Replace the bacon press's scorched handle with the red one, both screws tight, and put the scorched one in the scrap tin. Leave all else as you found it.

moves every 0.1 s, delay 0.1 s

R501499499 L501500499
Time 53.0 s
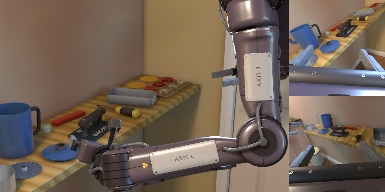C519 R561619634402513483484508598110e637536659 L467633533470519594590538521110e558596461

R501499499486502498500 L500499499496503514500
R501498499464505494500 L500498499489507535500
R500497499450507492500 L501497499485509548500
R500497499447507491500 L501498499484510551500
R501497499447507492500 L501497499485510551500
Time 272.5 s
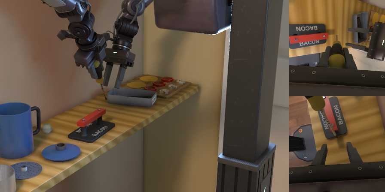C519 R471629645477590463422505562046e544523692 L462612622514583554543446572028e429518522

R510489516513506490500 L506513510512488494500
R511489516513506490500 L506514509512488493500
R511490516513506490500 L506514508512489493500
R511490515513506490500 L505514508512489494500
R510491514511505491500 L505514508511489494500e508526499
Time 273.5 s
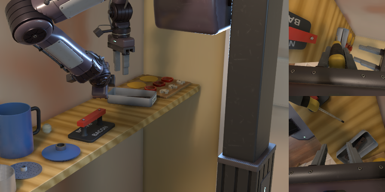C519 R478621660500600500451500587046e534513689 L466627631501553585502415553028e436547515

R501500499500548500500 L501500499501499499500
R501499499500548500500
R501500499500548500500e500506500
R501500499500548500500
R500499499501548501500
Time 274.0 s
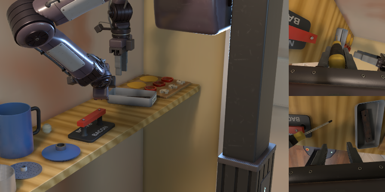C519 R479622660500600500539500592046e536517690 L466628631501552585500415552028e437549515

R501499499501548500500
R501499499500548500500
R501499499500548500500
R500499498500545500500e499506499
R497498494498528500500
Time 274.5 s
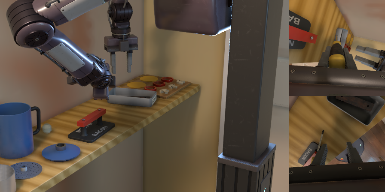C519 R479621660501600500597499526046e538522690 L466627631501552585500415552028e437549515

R493496488495511500500 L501500499
R488494478492505500500
R482491470489504500500
R480489467487505499500
R480489468487505499500
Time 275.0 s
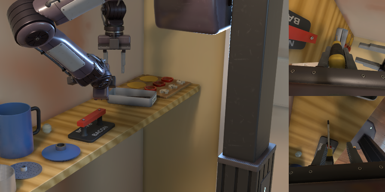C519 R472618649500599486600500504046e535524689 L466628631501552585500415552028e437549515

R485492475490503500500
R491495484494502500500
R497497493497501500500
hold
hold
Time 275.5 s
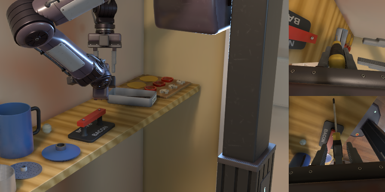C519 R466615640500596473600499499046e530526687 L466628631501552585500415552028e437549515

hold
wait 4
R502500499
hold
hold
hold
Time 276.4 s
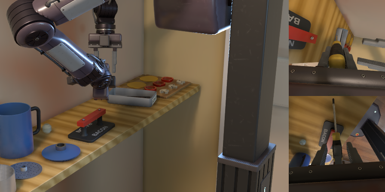C519 R466616640500596473600500500046e531526687 L466628631501552585500415552028e437549515

R500503499
R500508498500501500500
R501515496e495504497
R500520494
R500522494
R501522494
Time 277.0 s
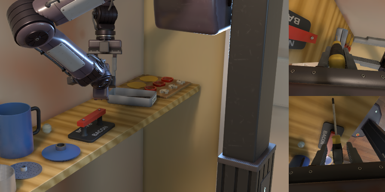C519 R466622639500596473600499499046e529528686 L466628631501552585500415552028e437549515

R501520494
R501516494
R501511496
R501506497
hold
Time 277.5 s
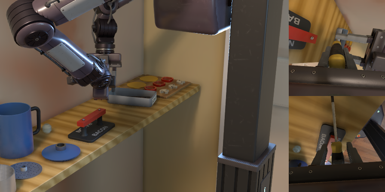C519 R466632636500596473600499499046e527534683 L466628631501552585500415552028e437549515

R501500499
R501499500500501500460
R501499500500500500460
R501499499500500500460
hold
